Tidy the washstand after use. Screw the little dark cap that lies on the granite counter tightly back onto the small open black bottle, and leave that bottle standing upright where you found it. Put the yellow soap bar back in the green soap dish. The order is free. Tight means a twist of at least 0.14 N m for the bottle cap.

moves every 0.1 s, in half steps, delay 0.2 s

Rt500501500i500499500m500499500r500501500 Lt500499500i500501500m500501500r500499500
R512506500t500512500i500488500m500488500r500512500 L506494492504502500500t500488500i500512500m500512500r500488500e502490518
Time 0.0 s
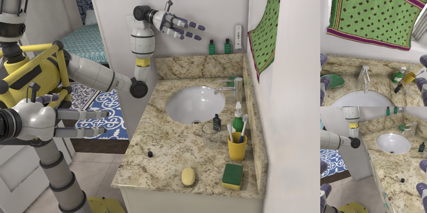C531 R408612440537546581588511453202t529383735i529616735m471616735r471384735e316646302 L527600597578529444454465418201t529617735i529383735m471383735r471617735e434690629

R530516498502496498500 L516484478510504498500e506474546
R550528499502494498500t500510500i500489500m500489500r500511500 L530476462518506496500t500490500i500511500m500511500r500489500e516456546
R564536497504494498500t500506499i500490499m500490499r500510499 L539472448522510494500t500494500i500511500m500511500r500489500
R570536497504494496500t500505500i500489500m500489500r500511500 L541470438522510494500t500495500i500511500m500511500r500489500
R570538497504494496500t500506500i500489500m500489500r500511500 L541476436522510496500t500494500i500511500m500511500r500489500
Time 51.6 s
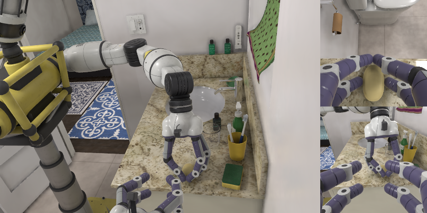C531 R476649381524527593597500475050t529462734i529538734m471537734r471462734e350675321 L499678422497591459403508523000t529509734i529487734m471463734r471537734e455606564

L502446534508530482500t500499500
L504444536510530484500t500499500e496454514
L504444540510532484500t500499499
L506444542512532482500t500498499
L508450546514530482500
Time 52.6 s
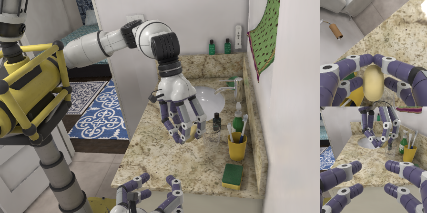C531 R476650381524527593597500475050t529462734i529538734m471537734r471462734e350674321 L502648446511596474442527577000t529509734i529487734m471463734r471538734e454583578

L521456566524526486500e488458512
L523456570524524486500e488458512
L523458572526524486500e486458514
L525462574526524486500
L529464576528524488500
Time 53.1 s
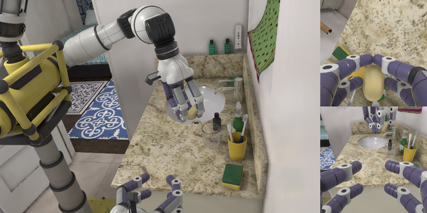C531 R476650381524527593597500475050t529462734i529538734m471537734r471462734e350674321 L507637462520597487466519592000t529509734i529487734m471463734r471538734e452574583

L531466582530524488500
L533470584530522490500e488466518
L533472584530520490500e488468518
L533476584532520492500e490476514
L537480586532520492500e490478518
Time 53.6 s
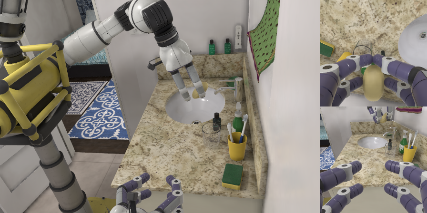C531 R476650381524527593597500475050t529462734i529538734m471537734r471462734e350674321 L516628485530595504491499600000t529509734i529487734m471463734r471538734e449565590

L539482586532520494500e490478520
L539484586532520494500e492480520
L539488586532520496500e494484522
L539494584534520496500e494488522
L541496584534520496500e496490522
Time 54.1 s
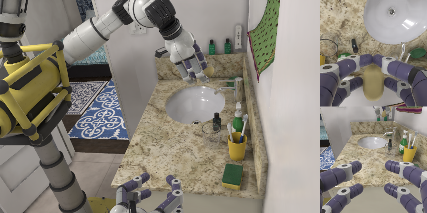C531 R476649381524527593597500475050t529462734i529538734m471537734r471462734e350674321 L526622509539589523511471595000t529509734i529487734m471463734r471537734e447560598

L539500584532518498500e496492522
L541502584532518500500e496494524
L541506580532520502500e498498524
L541508578532520502500e500500524
L539512576532520502500e500500524
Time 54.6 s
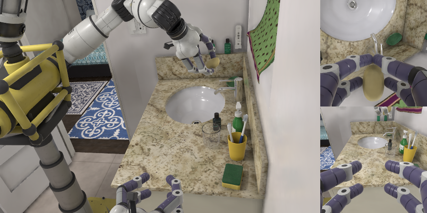C531 R476650381524527593597500475050t529462734i529538734m471537734r471462734e350674321 L537621533546580539529445578000t529509734i529487734m471463734r471537734e446557606

L539514574532520504500e498500526
L539516572532520506500e498504526
L539518568530520506500e500508528
L539522566528522506500e500506530
L537524566528522506500e498504530
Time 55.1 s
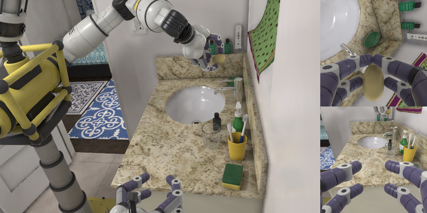C531 R476650381524527593597500475050t529462734i529538734m471537734r471462734e350674321 L548624555552569551546427551000t529509734i529487734m471463734r471537734e445558613

L535526562528522508500e498504528
L535528558528524510500
L535530554526524510500
L533530554526522510500
L533534552526522512500
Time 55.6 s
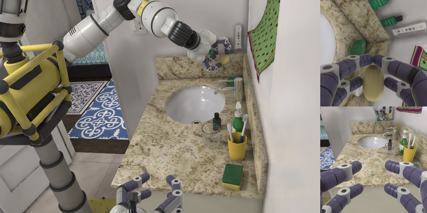C531 R476650381524527593597500475050t529462734i529538734m471537734r471462734e350674321 L559630572558559556561423518000t529509734i529487734m471463734r471537734e445560621

L534536546524524514500
L532536544524524514500
L530538544524526514500e504530542
L530542540522526514500e506538546
L530542540522524516500e506542544
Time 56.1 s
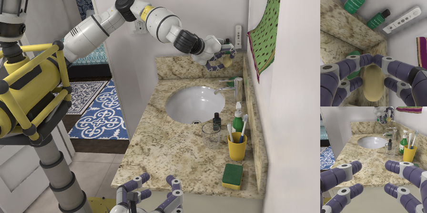C531 R476650381524527593597500475050t529462734i529538734m471537734r471462734e350674321 L568639586563553557571431486000t529509734i529487734m471463734r471537734e446563628

L528542534522526516500e506544542
L526542530520524516500
L526544530518524516500
L524540524518524516500
L520536520514522516500
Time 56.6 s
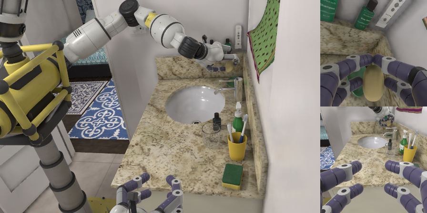C531 R476650381524527593597500475050t529462734i529538734m471537734r471462734e350674321 L576650596567552553575450455000t529509734i529487734m471463734r471537734e447574638

L518532516512518514500
L514528514510514512500
L510524510506512508500
L508518508506510506500
L506514504504508506500
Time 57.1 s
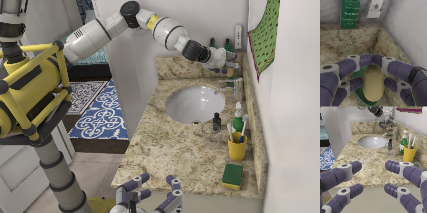C531 R476650381524527593597500475050t529462734i529538734m471537734r471462734e350674321 L582661601568555548570470435000t529509734i529487734m471463734r471537734e447577642

hold
L502500500
hold
hold
hold
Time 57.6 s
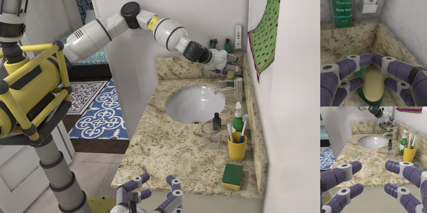C531 R476650381524527593597500475050t529462734i529538734m471537734r471462734e350674321 L583663602568557547568475432000t529509734i529487734m471463734r471537734e447578642

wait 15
L498512504498492504500
L498522508494482508500
L502522506492476508500
L502516506490474510500
L500516506490472510500
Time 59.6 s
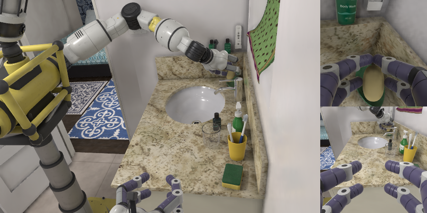C531 R476650381524527593597500475050t529462734i529538734m471537734r471462734e350674321 L582666603563560549573475437000t529509734i529487734m471463734r471537734e449579640

L500520506492472508500
L498530506496482506500e514520464
L498532506498492502500e506512486
L498526506
L498518504
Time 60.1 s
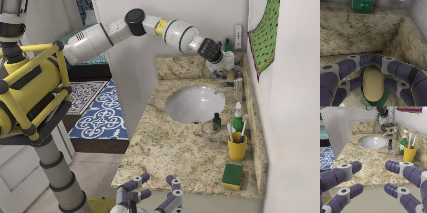C531 R476650381524527593597501475050t529462734i529538734m471537734r471462734e350674321 L581673605544569557588478459000t529509734i529487734m471463734r471537734e454586628

L500510500
L500504500t500499499i500502499
Lt500507500i500494500m500502500r500499500
Lt500521501i500480501m500498500r500502500
Lt500532501i500471501m500495501r500505501
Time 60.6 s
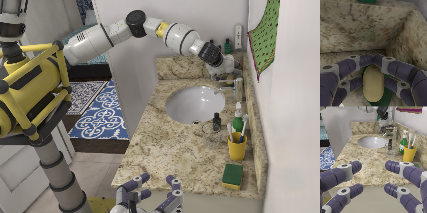C531 R476650381524527593597500475050t529462734i529538734m471537734r471462734e350674321 L581676606545569557588477459000t529509734i529487734m471463734r471538734e454588628

Lt500527500i500475500m500494500
Lm500496500
Lt500504500i500495500
Li500499500
Lt500499500
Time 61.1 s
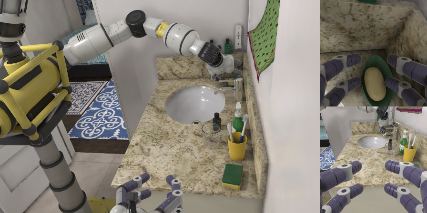C531 R476650381524527593597500475050t529462734i529538734m471537734r471462734e350674321 L581677606545569557588477459059t529543734i529458735m471458734r471542735e454588628

Li500501500
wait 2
L494480498
L486458494
L474438488
L462432482
L452436477e482452512
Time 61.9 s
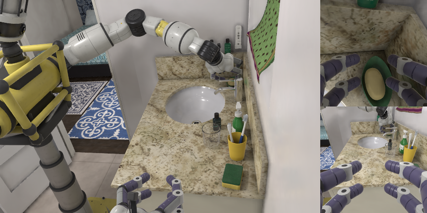C531 R476650381524527593597500475050t529462734i529538734m471537734r471462734e350674321 L580672606545569557588477459060t529543734i529457735m471457734r471542735e453585630

L444440473e482450506
L442444471
L442450471
L448456475
L458464480
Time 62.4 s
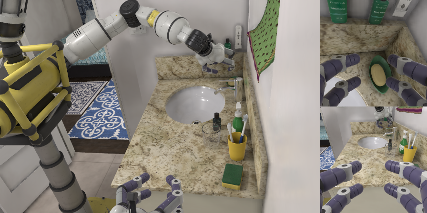C531 R476650381524527593597500475050t529462734i529538734m471537734r471462734e350674321 L567655599547568556587475458060t529543734i529457735m471457734r471542735e448573635

L470470484
L480480492
L490490496
hold
hold
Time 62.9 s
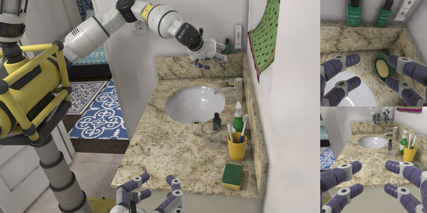C531 R476650381524527593597500475050t529462734i529538734m471537734r471462734e350674321 L556645594546569556588476458060t529543734i529457735m471457734r471542735e445566636

hold
hold
hold
hold
hold
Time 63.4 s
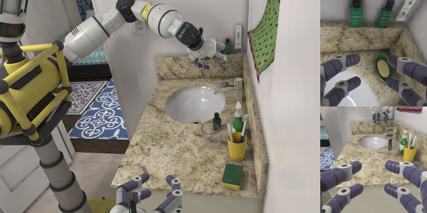C531 R476650381524527593597500475050t529462734i529538734m471537734r471462734e350674321 L556645594545569557588477459060t529543734i529457735m471457734r471542735e445566636

hold
hold
hold
hold
hold
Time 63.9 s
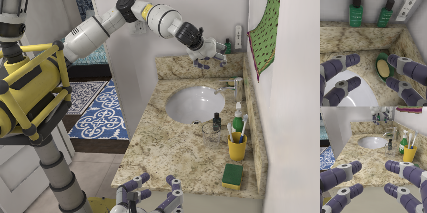C531 R476650381524527593597500475050t529462734i529538734m471537734r471462734e350674321 L556645594545569557588477459060t529543734i529457735m471457734r471542735e445566636

done
